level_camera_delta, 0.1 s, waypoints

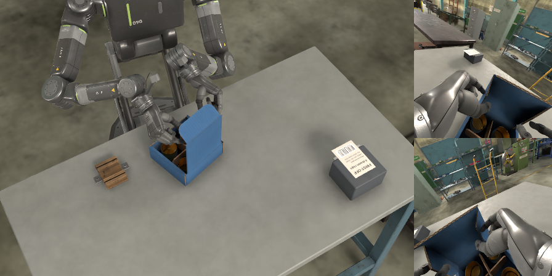R -97 1445 1044, 81 58 -10, -11 -1 -99, 12, tips 15 27 124, 15 65 125, 7 43 74, -10 40 66, -22 39 59. L -8 1446 1123, -2 57 -82, -100 1 3, 12, tips 15 -27 125, 15 -65 125, 7 -43 74, -10 -41 66, -22 -39 60. Base. Camera 1634, -1 81 58, 100 1 0

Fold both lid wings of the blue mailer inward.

R501500500500501500500t500500500i500498500m500500500r500500499l500500500 L499501499500500500498t499501499i501504499m500499500r500500499l500499499 B501500500
